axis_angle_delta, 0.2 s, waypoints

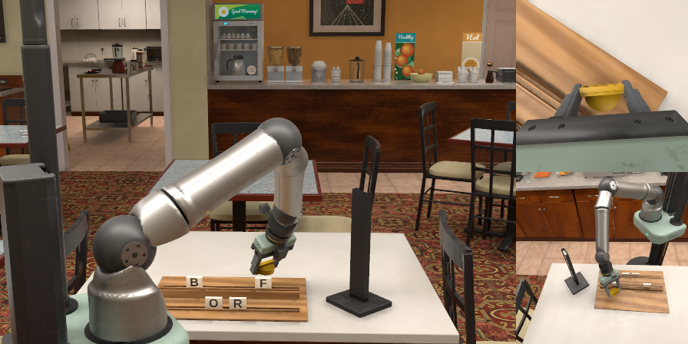R 538 386 72, -2 53 -85, 99 13 5, 61. Base. Camera -280 -1152 729, 45 87 -22, 89 -46 -1

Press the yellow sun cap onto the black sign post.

position: 2.2 -2.7 4.5; rotation: -0.55 -0.67 0.50 17.0; gripper: 5.0
base: 0.0 0.0 0.0
